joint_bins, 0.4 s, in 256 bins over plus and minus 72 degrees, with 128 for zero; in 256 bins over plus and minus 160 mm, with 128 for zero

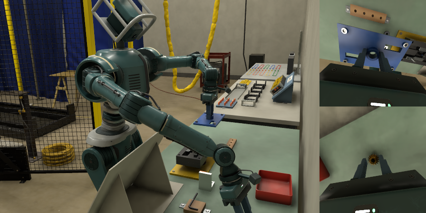R joints 83 33 -118 52 -90 42 -143, 658 -341 859, 39 -7 -92, -18 -98 0, 35. L joints 89 59 -96 121 86 -84 62, 383 228 986, 0 0 -100, -1 -100 0, 36. Torso joints 456. Base. Camera 755 -1127 1434, -41 87 -27, 91 42 -3

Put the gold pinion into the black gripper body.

128 128 128 128 128 128 128 0 128 128 128 128 128 128 128 0 128 128 128 128
